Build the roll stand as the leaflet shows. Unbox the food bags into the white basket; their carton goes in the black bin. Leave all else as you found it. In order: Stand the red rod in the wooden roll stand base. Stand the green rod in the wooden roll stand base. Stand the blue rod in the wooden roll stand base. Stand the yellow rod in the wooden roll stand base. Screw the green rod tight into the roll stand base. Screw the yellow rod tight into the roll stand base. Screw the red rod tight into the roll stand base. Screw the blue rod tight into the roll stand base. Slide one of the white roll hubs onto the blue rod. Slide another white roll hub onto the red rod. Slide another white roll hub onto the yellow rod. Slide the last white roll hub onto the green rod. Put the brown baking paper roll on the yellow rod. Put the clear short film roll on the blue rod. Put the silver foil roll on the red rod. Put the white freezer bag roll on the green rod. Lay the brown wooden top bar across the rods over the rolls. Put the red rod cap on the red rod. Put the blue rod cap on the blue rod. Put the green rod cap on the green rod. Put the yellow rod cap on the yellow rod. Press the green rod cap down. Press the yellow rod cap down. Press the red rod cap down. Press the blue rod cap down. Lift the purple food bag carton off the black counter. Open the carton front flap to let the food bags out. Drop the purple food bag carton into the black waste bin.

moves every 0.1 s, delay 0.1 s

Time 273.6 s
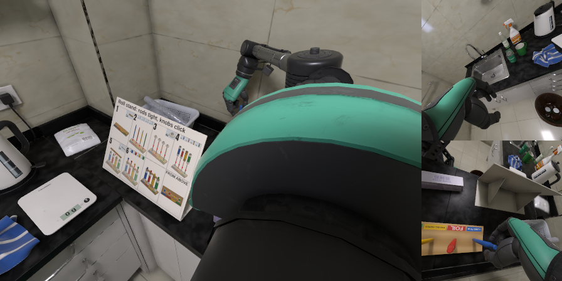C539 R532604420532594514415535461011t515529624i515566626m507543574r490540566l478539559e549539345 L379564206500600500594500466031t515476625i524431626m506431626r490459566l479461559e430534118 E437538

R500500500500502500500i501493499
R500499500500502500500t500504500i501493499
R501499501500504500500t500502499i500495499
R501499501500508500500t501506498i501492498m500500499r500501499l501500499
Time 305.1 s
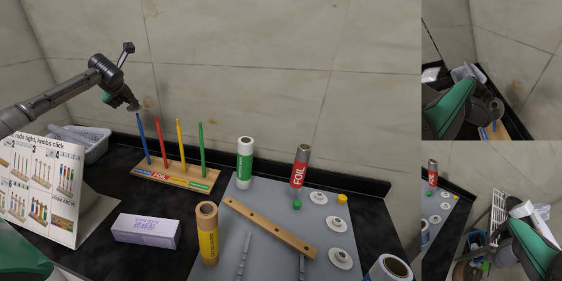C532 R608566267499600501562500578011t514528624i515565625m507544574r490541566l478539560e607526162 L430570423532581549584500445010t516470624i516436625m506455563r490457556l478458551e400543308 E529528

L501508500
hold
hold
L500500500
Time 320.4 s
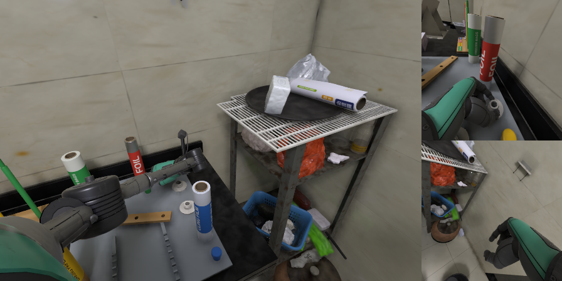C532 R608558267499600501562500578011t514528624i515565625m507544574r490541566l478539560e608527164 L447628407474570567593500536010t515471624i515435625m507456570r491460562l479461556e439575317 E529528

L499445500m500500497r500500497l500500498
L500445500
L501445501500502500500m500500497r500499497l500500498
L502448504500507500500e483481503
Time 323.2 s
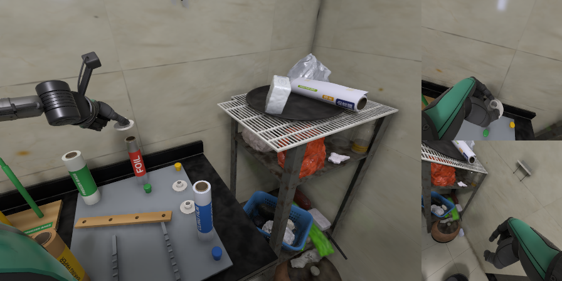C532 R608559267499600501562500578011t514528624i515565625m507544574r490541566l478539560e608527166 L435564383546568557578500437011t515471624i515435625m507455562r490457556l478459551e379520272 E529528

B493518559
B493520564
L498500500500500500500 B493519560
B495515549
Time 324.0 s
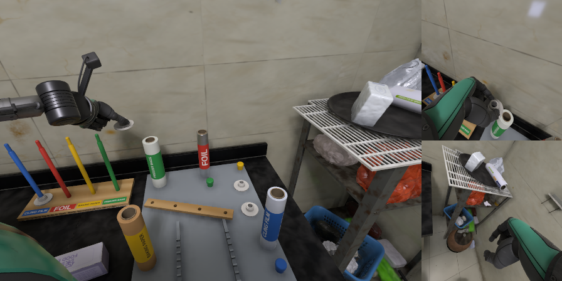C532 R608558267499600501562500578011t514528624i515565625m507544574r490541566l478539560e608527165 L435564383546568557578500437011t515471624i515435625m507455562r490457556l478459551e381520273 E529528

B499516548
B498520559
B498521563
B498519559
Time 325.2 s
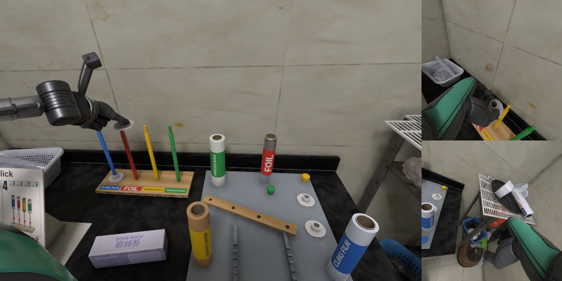C532 R608558267499600501562500578011t514528624i515565625m507544574r490541566l478539560e608527164 L435564383546569557578500437011t515471624i515435625m507455562r490457556l478459551e381520273 E529528

hold
hold
L499500502500497500500
L497500505500493500500
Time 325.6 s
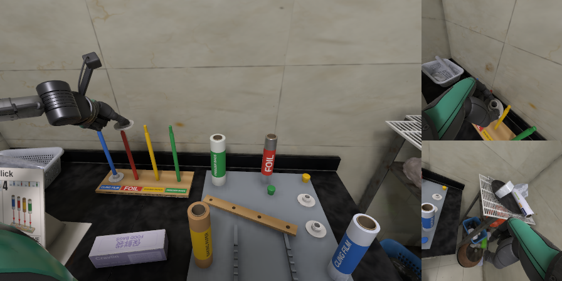C532 R608558267499600501562500578011t514528624i515565625m507544574r490541566l478539560e608527164 L434564383545569557579500439011t515471624i515435625m507455562r490457556l478459551e381520273 E529528

L494501509500489500500
L492501512500485500500
L492502514500482500500
L492502515500481501500
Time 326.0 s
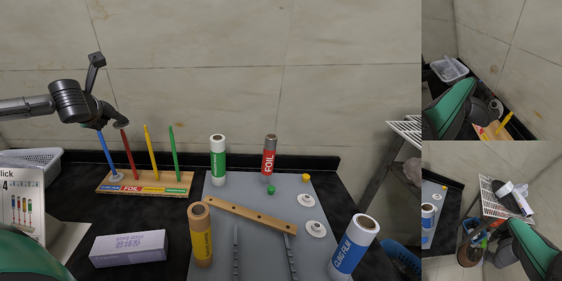C532 R608558267499600501562500578011t514528624i515565625m507544574r490541566l478539560e608527164 L432565387535569564588499452011t515471624i515435625m507455562r490457556l478459551e383525281 E529528

L492502516500481501500
L491503516500481500500
L491505515500481500500
L492507514500482500500
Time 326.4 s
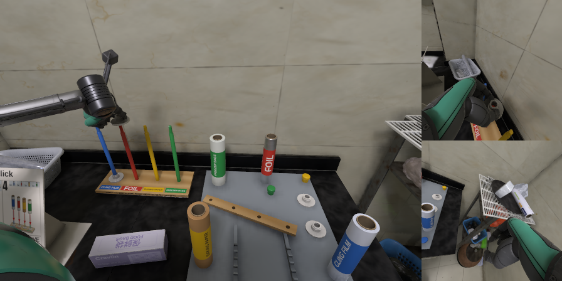C532 R608558267499600501562500578011t514528624i515565625m507544574r490541566l478539560e608527164 L427566394517569570597499477011t515471624i515435625m507455562r490457556l478459551e387536293 E529528

L494508512500485500500
L495507510500488501500
L496506507500492501500
L497506504500494500500
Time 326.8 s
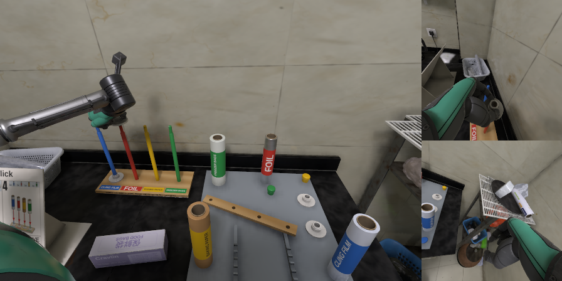C532 R608558267499600501562500578011t514528624i515565625m507544574r490541566l478539560e608527164 L424570399502569572600500498011t515471624i515435625m507455562r490457556l478459551e393545301 E529528

L498505502500496500500
L499503502
L500501501500499500500
hold
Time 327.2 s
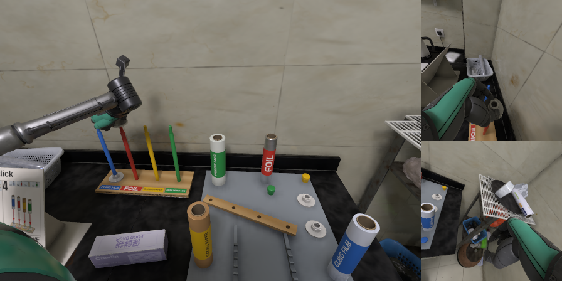C532 R608558267499600501562500578011t514528624i515565625m507544574r490541566l478539560e608527164 L423571400499569572600499502011t515471624i515435625m507455562r490457556l478459551e395546302 E529528

L500500500
hold
L500501500
L500504501
L500509501
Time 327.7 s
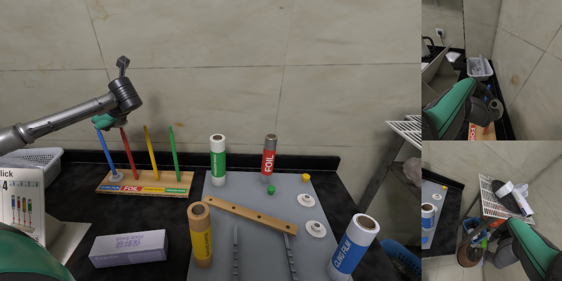C532 R608558267499600501562500578011t514528624i515565625m507544574r490541566l478539560e608527164 L423572400499569572600499503011t515471624i515435625m507455562r490457556l478459551e395547303 E529528

L500517501
L500524500
L499536500
L500545500
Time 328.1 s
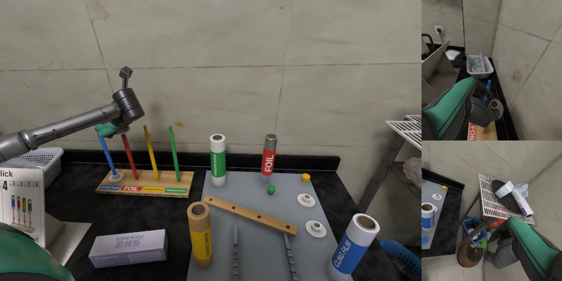C532 R608558267499600501562500578011t514528624i515565625m507544574r490541566l478539560e608527164 L423582401499569572600499502011t515471624i515435625m507455562r490457556l478459551e395548303 E529528

L500551500
L499552500
L500553500
L500553500
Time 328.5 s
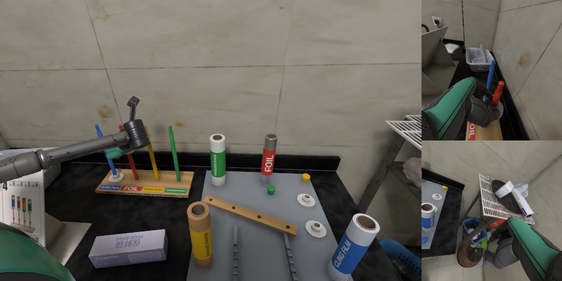C532 R608558267499600501562500578011t514528624i515565625m507544574r490541566l478539560e608527164 L423606401499570572600499502011t515471624i515435625m507455562r490457556l478459551e397555303 E529528

L500552500
L499551500e511518504
L500545500
L500536500
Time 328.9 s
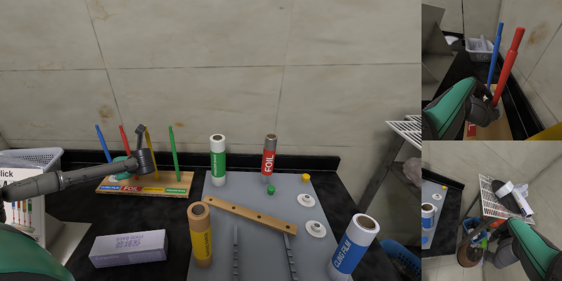C532 R608558267499600501562500578011t514528624i515565625m507544574r490541566l478539560e608527164 L423624401499570572600499502011t515471624i515435625m507455562r490457556l478459551e401563305 E529528

L500527499
L499518500
L500509500
hold
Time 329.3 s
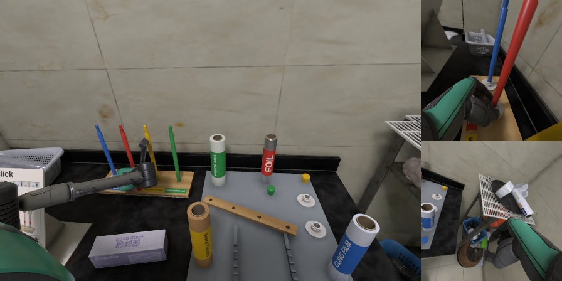C532 R608558267499600501562500578011t514528624i515565625m507544574r490541566l478539560e608527164 L423633401499570572600499502011t515471624i515435625m507455562r490457556l478459551e404567305 E529528

hold
L500499499t501496499i501504499
Lt499500500i500501500
L500498499t500501500i500499500
Lt500502500i500498500
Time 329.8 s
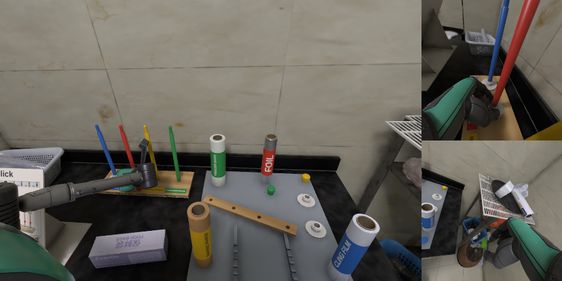C532 R608558267499600501562500578011t514528624i515565625m507544574r490541566l478539560e608527164 L424632400499570572600499502013t515472624i515434625m507455562r490457556l478459551e404566305 E529528

Lt500502500i500498500
Lt500503500i500497500
Lt500506500i500495500m500501505r500500503l500501503
Lt500506500m500501506r500501504
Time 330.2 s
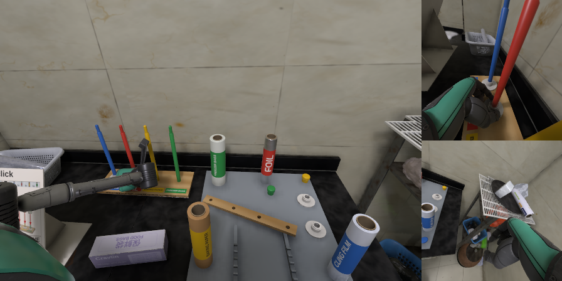C532 R608558267499600501562500578011t514528624i515565625m507544574r490541566l478539560e608527164 L424632400499570572600499502017t515475624i515431625m507455563r490457556l478459551e403566305 E529528

Li500497500m500500506r500504505l501503504
Lm500500506r500502505l501501505
L500500500m500501505r500500504
Lm500501504r500499503l500499503e500509496
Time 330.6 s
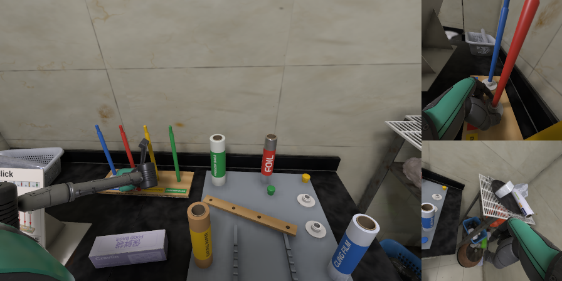C532 R608558267499600501562500578011t514528624i515565625m507544574r490541566l478539560e608527164 L423632400499570572600499502024t515480624i515427625m507456572r490460563l479461558e403566305 E529528

L501500500r500500502e501517491
Ll500500501e502522488
Lr500500501e504523487
L500500500r500500501e506525487
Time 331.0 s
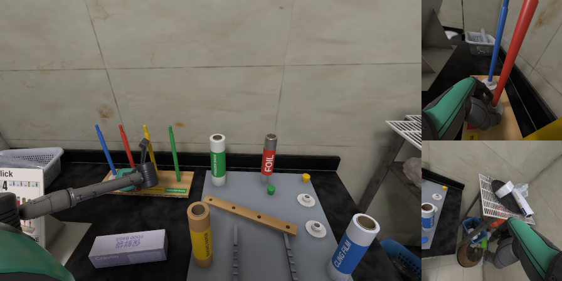C532 R608558267499600501562500578011t514528624i515565625m507544574r490541566l478539560e608527164 L424632400499570572600499502023t515480624i515427625m507457574r490460565l479461559e404574300 E529528

Le508526486
Le511528485
L501499500501500500500e514529484
Le517529484
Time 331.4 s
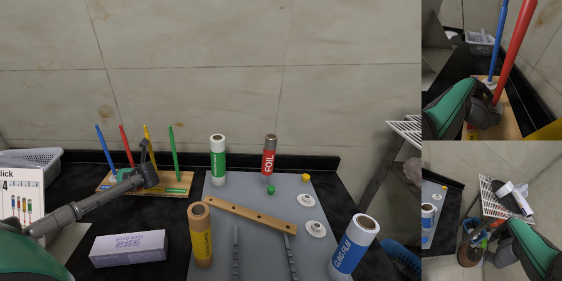C532 R608558267499600501562500578011t514528624i515565625m507544574r490541566l478539560e608527164 L424632400499570572600499502023t515480624i515427625m507457574r490460566l479461560e408585294 E529528

Le521529484
L500500501e525528485
Le528526486
Le531525487
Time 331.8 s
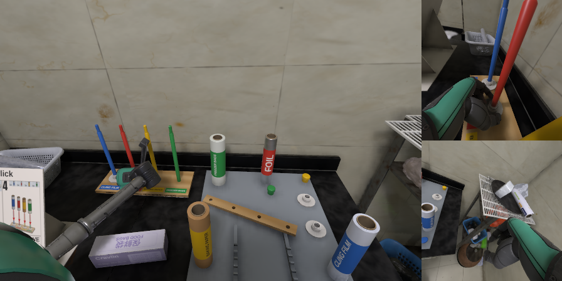C532 R608558267499600501562500578011t514528624i515565625m507544574r490541566l478539560e608527164 L423632400499570572600499502023t515480624i515427625m507457574r490460566l479461560e418596288 E529528

Le534522487
Le537520489
Le529513493
hold
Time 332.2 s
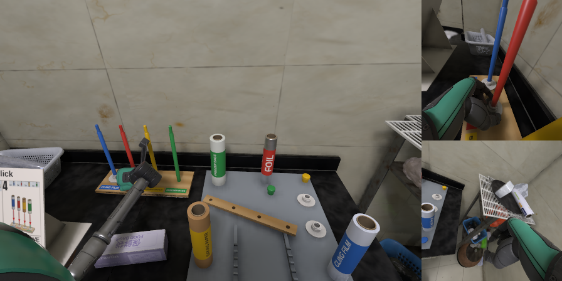C532 R608558267499600501562500578011t514528624i515565625m507544574r490541566l478539560e608527164 L423632400499570572600499502023t515480624i515427625m507457574r490460566l479461560e431604284 E529528

hold
hold
L500482490i500499500
L501463481
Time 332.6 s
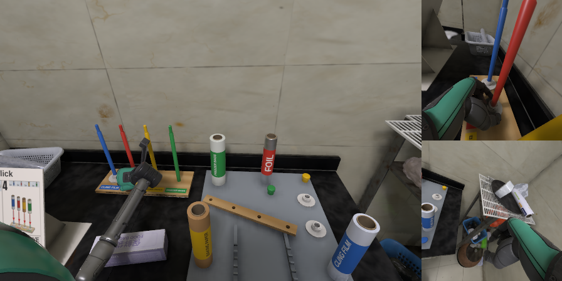C532 R608558267499600501562500578011t514528624i515565625m507544574r490541566l478539560e608527164 L423632400498570572600500503023t515480624i515427625m507457574r490460566l479461560e431605282 E529528

L501449483
L500445491
L500442497e495492513
L500442499e495490518
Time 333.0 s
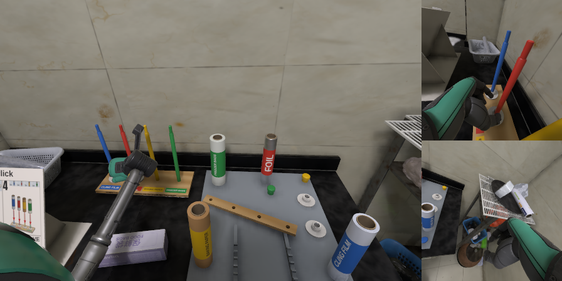C532 R608558267499600501562500578011t514528624i515565625m507544574r490541566l478539560e608527164 L423608394498569572600500503024t515480624i515426625m507457574r490460566l479461560e429604283 E529528

L500442500e497488522
L501442500e500487524
L504442498500501500500e500485525
L509446495500503500500
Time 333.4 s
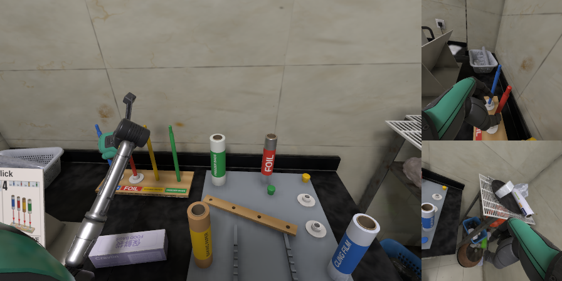C532 R608558267499600501562500578011t514528624i515565625m507544574r490541566l478539560e608527164 L424587394498569572600499503024t515480624i515426625m507457574r490460566l479461560e429599292 E529528

L523462488500506500500
L538479482500509500500
L547498479500511500500e507508491
L549509479500512500500e506511485
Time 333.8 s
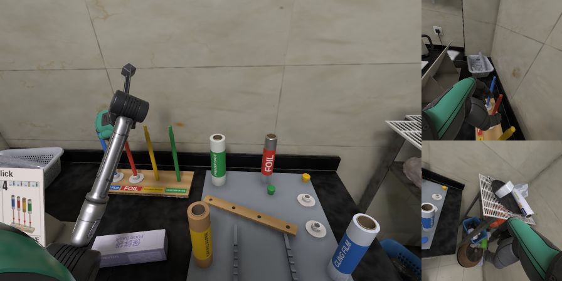C532 R608558267499600501562500578011t514528624i515565625m507544574r490541566l478539560e608527164 L437574387506569572600500491024t515480624i515426625m507457574r490460566l479461560e432598294 E529528

L550516479500512500500e507513483
L551517480500512500500e509513483
L551518482500512500500e509511485
L551517484500512500500e509509487
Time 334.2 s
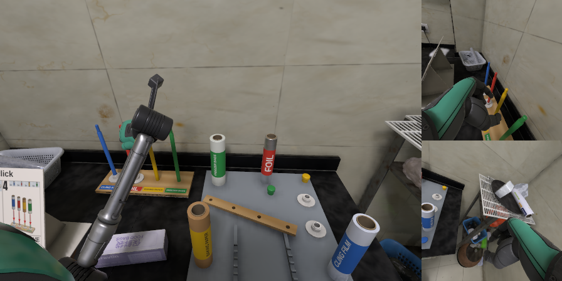C532 R608558267499600501562500578011t514528624i515565625m507544574r490541566l478539560e608527164 L456579379517569570597500477024t515480624i515426625m507457574r490460566l479461560e435603288 E529528

L551518484500512500500e509508488
L551516485500513499500e510507490
L551517487500513499500e511506492
L551517488500512500500e512505494
